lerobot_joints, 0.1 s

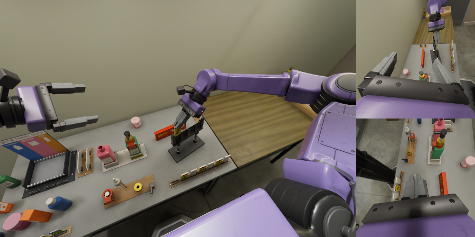R joints 123 61 51 110 123 72 -97, 445 -157 1104, -15 65 -75, 97 23 0, 4. L joints 127 70 69 120 126 44 -73, 485 106 1280, 33 -84 -44, -90 -14 -41, 94. Torso joints 844. Base. Camera 122 -29 1556, 60 -24 -76, -37 -93 0
{"right_j1.pos": 123.1, "right_j2.pos": 61.1, "right_j3.pos": 51.3, "right_j4.pos": 109.8, "right_j5.pos": 123.5, "right_j6.pos": 72.0, "right_j7.pos": -97.3, "right_grip.pos": 4, "left_j1.pos": 126.6, "left_j2.pos": 70.3, "left_j3.pos": 69.5, "left_j4.pos": 119.9, "left_j5.pos": 126.5, "left_j6.pos": 43.8, "left_j7.pos": -72.6, "left_grip.pos": 100, "t1.pos": 844.0, "forward.pos": 0.0, "left.pos": 0.0, "turn_left.pos": 0.0}

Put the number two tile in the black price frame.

{"right_j1.pos": 122.2, "right_j2.pos": 61.0, "right_j3.pos": 51.1, "right_j4.pos": 109.8, "right_j5.pos": 123.4, "right_j6.pos": 71.1, "right_j7.pos": -97.5, "right_grip.pos": 0, "left_j1.pos": 126.6, "left_j2.pos": 70.3, "left_j3.pos": 69.5, "left_j4.pos": 119.9, "left_j5.pos": 126.4, "left_j6.pos": 43.8, "left_j7.pos": -72.6, "left_grip.pos": 100, "t1.pos": 844.0, "forward.pos": -0.1, "left.pos": 0.0, "turn_left.pos": 0.0}
